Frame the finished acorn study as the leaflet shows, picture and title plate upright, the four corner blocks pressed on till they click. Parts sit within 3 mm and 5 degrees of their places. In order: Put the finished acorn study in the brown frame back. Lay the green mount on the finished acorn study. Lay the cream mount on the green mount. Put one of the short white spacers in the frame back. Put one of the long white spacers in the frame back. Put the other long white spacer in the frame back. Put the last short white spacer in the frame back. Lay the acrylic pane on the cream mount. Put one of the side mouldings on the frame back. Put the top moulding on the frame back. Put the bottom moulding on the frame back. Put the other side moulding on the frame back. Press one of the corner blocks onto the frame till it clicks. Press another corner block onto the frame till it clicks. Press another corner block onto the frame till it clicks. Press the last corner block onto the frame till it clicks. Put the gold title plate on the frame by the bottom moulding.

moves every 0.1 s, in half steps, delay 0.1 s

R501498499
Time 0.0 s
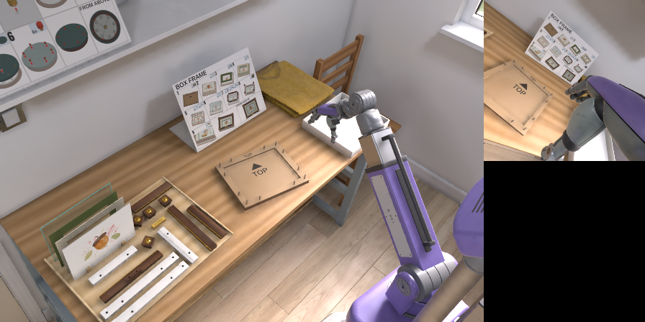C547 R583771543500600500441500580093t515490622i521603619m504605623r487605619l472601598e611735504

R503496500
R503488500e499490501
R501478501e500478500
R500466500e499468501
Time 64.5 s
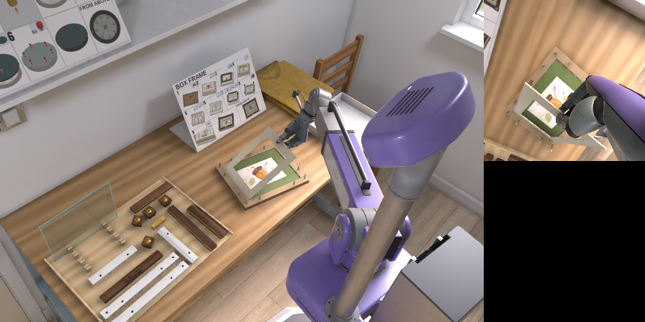C547 R551807563422546457535589530000t514541622i520552620m503552621r487551619l473550606e585758548

R507518507497500503500
R507518507
R509516505499500501500
R507514504497500500500
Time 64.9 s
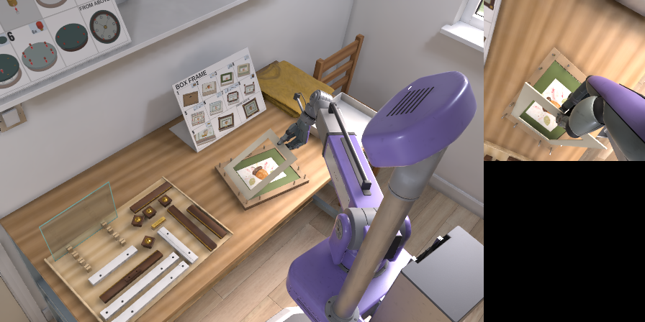C547 R553811564421544457534590528000t514541622i520552620m503552621r487551619l473550606e587761550

R503510503
hold
hold
hold
R503508500505500491500t501517492i500489495m501496498r501499500
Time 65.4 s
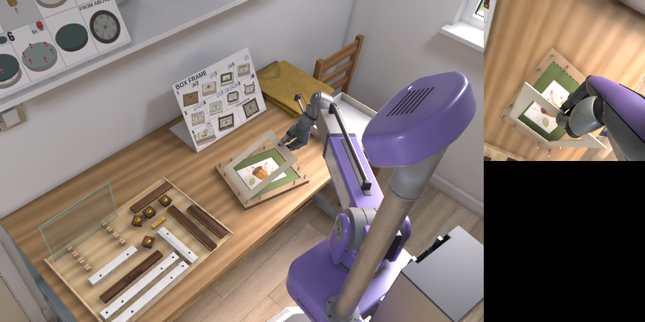C547 R554813565421543456534590527000t514541622i520552620m503552621r487552619l473550606e588763551

R507518504507500483500t500499500i500499500m500501500r500501500
R507524504510502477500i500501500l500501500
R506524502510502477500
R504526501510500477500t500500499m500501500r500501500l500501500
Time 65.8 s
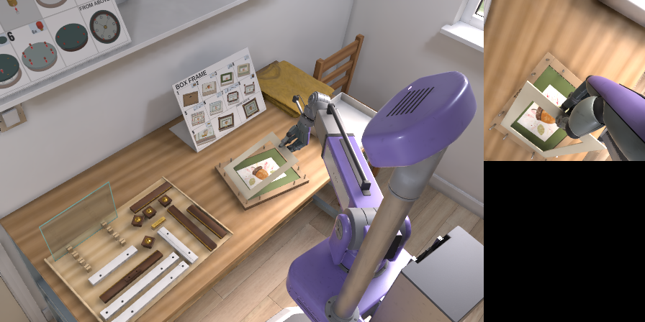C547 R555816566425552458542585531000t514539622i520554621m503553622r487552619l473551606e585763550

R504528501510500477500t500500499i499500500r500502500l500501500
R501528499510502477500t500496499i499504501m500505500r500506500l499504501
R499530499510502477500t501492500i500509502m500509501r500510500l500511501
R496530499510502477500t501488500i501514502m500512501r500510500l501516501
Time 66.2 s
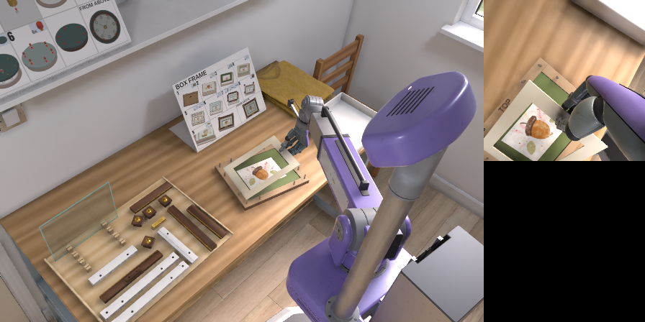C547 R557822567434566463555575536004t514537622i520556621m503555622r487555619l472554607e580765547

R496530499510500477500t501487500i501514501m501513501r500509500l501516500
R496532496511500475500t500493500i501507500m501508500r500509500
R497532497511500478500t500498500l500504500
R506530502508502485500
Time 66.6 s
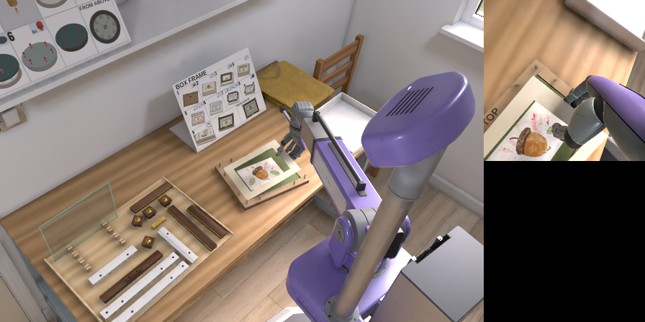C547 R556829567446578468566563541031t515524622i520571623m504569623r487567619l473572607e572769544

R515526508
R520516510
R519504509
R519498509
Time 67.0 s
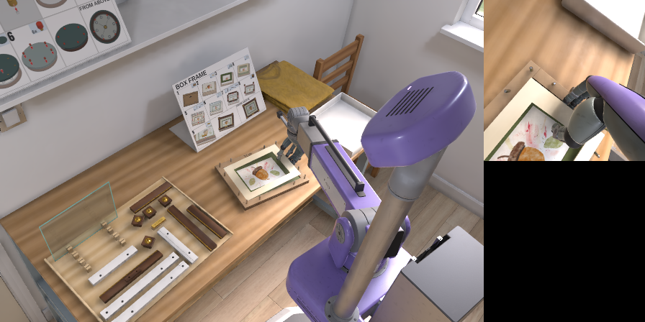C547 R559835568451582471570557542031t515524622i521571623m504570622r487571619l473572608e571773544

R520496510
R522492511
R522486511
R519474509
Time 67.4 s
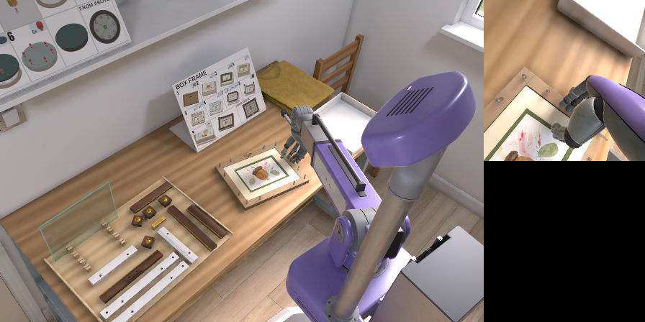C547 R562834570451582471570557542031t515524622i521570623m504570622r487571619l473572608e574772546

R516460506
R510446504
R507440504
R503460500
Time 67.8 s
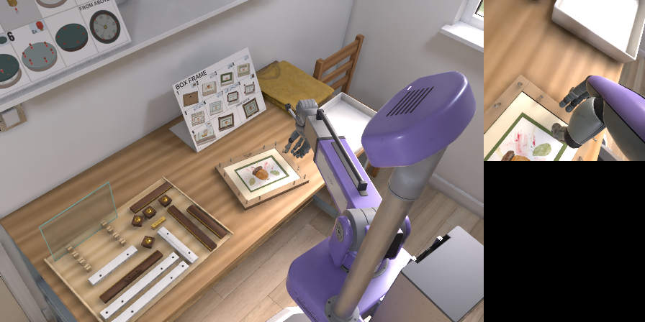C547 R566827572451582471570557542031t515524622i521570623m504570622r487571619l473572608e577766547

R500482500
hold
hold
R501500499
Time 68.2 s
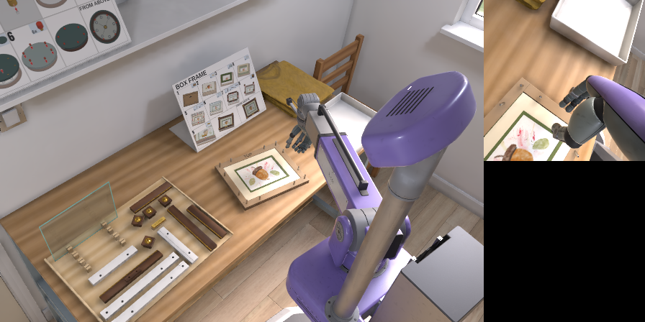C547 R566822572451582471570557542031t515524622i521570623m504570622r487571619l473572608e577762547

hold
hold
hold
R503500500
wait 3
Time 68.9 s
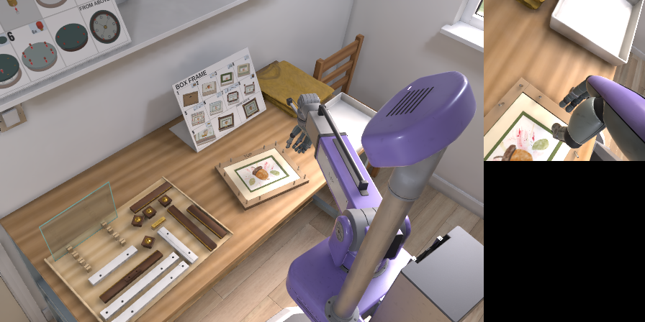C547 R566822572451582471570557542031t515524622i521570623m504570622r487571619l473572608e577762547

Ri500501500
Rt500492502i501510501m500506502r501496499l500499500
Rt500480502i502522499m501517502r501484492l502488499
Rt500471501i503528497m502528501r503468477l506473489
Rt500476499i502523495m502528499r503468466l508465474
Rt500483498m502519498r503478472l506473467
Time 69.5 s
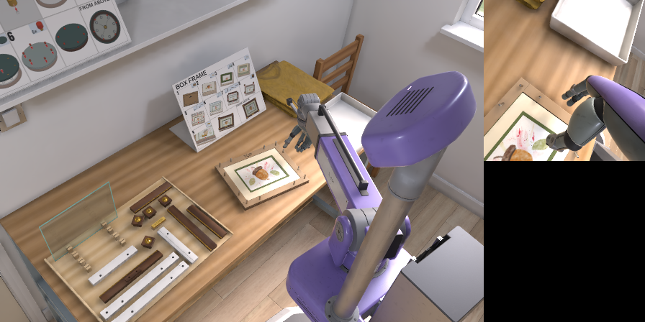C547 R566822572451582471570557542076t515502624i523595622m505591625r489547605l477553603e577762547

Rl503488476
Rl502496489
Rm500501500r500499497
R490498496t500503500i500497501m500496500r500499495l502499496
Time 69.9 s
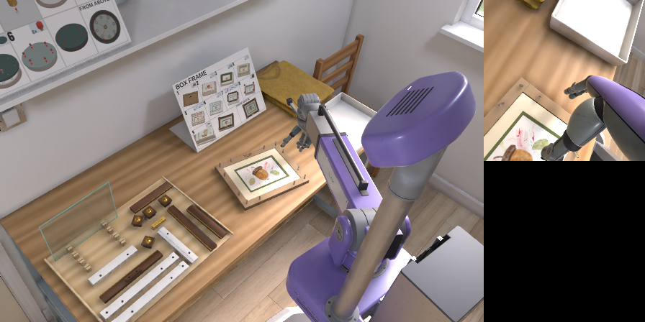C547 R566822572451582471570557542093t515490622i524603619m507605623r491532583l481533575e577762547

R471498493500498497500t500507500i500494502m500492500l501500496
R443498486501496493500t500510500i500491503m500489500
R414498479501494490500t500511500i500490503m500489500
R391496469501494487500t500511500i500489502m500489500r500500499
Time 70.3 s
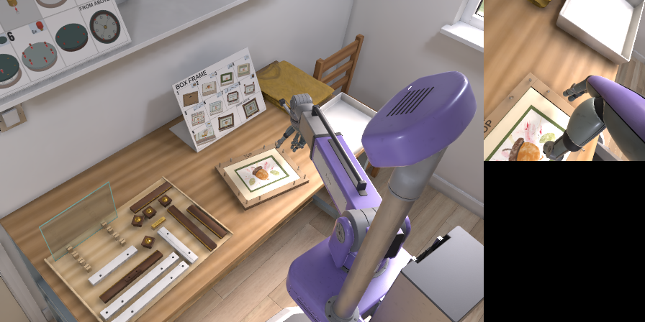C547 R558822571454584470571555544082t515498622i524596621m507596623r491531579l482532571e571762546

R377496460502492486500t500511500i500489501m500489500
R371496449505492486500t500510500i500489501m500489500
R372496442505492486500t500507500i500489500m500489500
R377496436505492486500t500506500i500490500m500490500
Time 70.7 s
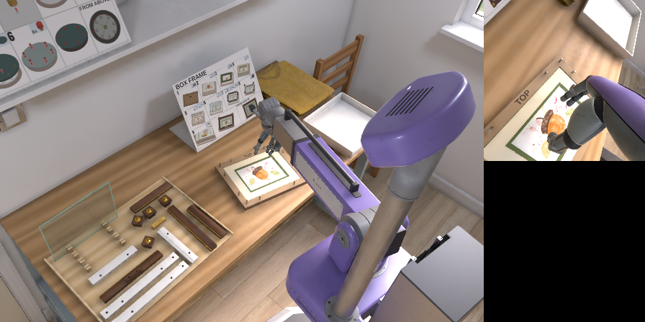C547 R530822560466589471575544549053t515512622i524581623m507581623r491531578l482533570e540762536

R381498432505492488500t500505500m500495500
R385498424505492488500t500506500i500499500m500496500
R388496419508492488500t500501500i500498500m500499500
R394496411508492488500t500506498i500494499m500493498r500499498l501500499
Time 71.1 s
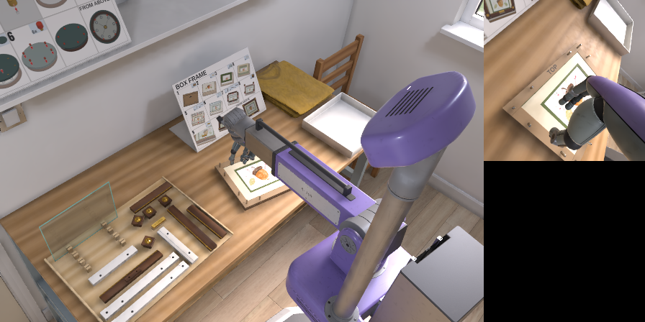C547 R509822547476593473576536555042t515518622i524575623m507574623r491531578l482533570e521762525

R400498408508492488500t500498500i500498500m500499500r500500499l501500500
R405498402509492490500t500501500
R408498396509492490500t500502500i500501500m500501500l500500501
R416498390511492491500t501516496i499493499m499494498r500499497l501499498
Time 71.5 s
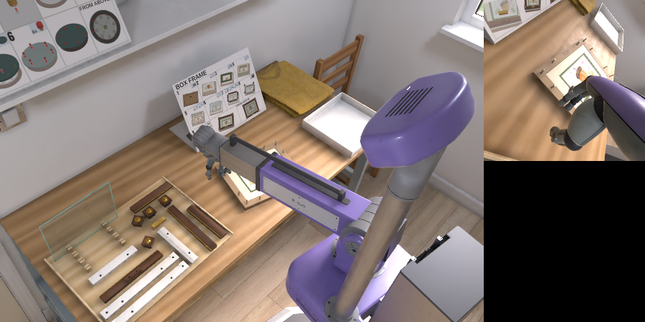C547 R489822528486597479575525561039t515519622i524573623m507572623r491531578l482532570e500763506

R421498387509492492500t500502500i500501500m500501500r500499500l500500501
R428498382509492492500r500500501
R434498379511492491500r500501501
R440498375512492492500
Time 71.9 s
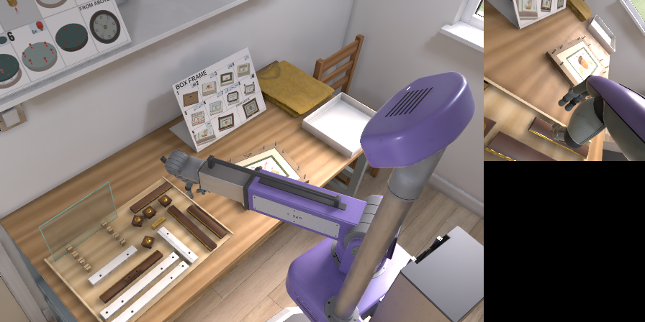C547 R473822504493599487573514567034t515523622i524573623m506572622r491531578l482532570e483764482

R447496373511492494500
R456498372511492497500
R464502375511492497500
R476516395510494495500
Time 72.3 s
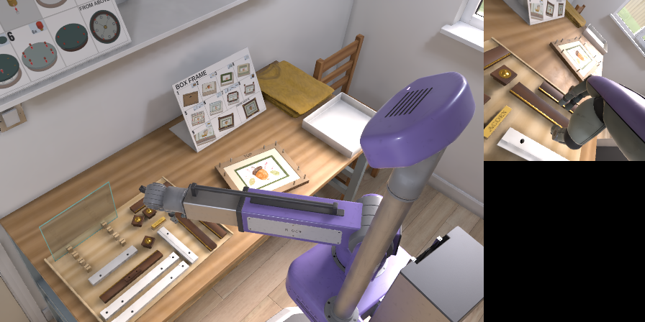C547 R463821478498600496569504572037t515522622i524573623m507573623r491532578l482532571e473766455

R485536430505496497500
R494548465
R498546487
R501532499
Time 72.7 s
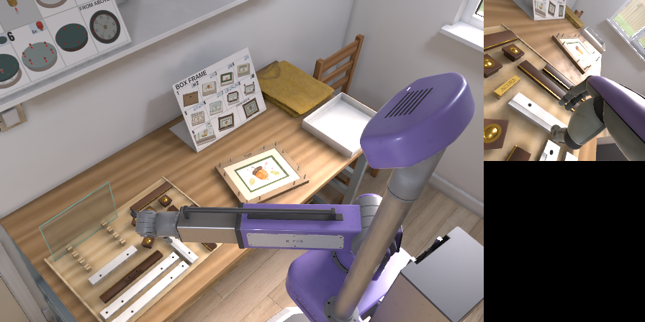C547 R460829465500600500568500574037t515521622i524573623m507573623r491532578l482532571e469773439

R501514501500498500500
hold
hold
hold
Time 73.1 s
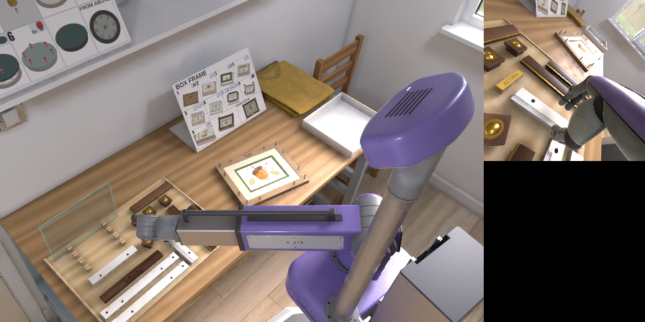C547 R460832465500600500567500574037t515521622i524573623m507573623r491532578l482532571e469777439

hold
hold
R503498503
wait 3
R501510501
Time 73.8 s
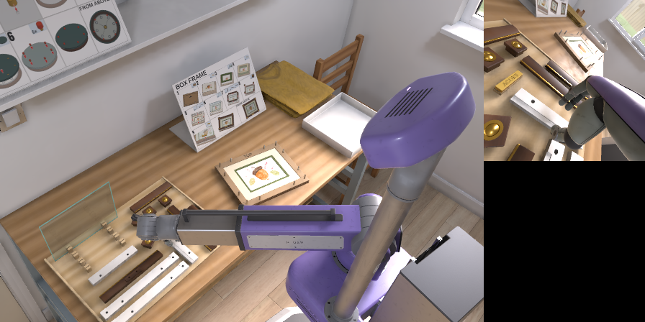C547 R460832466500600500567500574037t515521622i524573623m507573623r491532578l482532571e469776439

R503522503
R504530501
R504528501
R503526500
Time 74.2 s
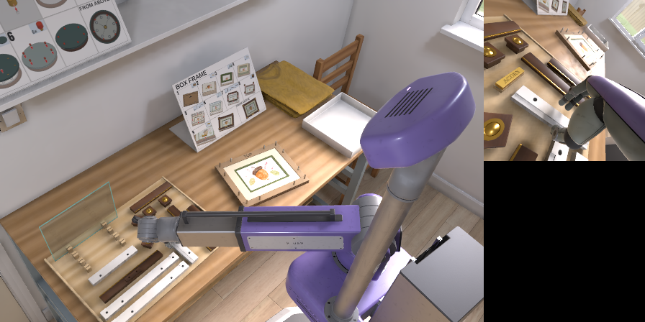C547 R460836466500600500567500574037t515521622i524573623m507573623r491532578l482532571e469780440

R501520501
R500512500
hold
hold
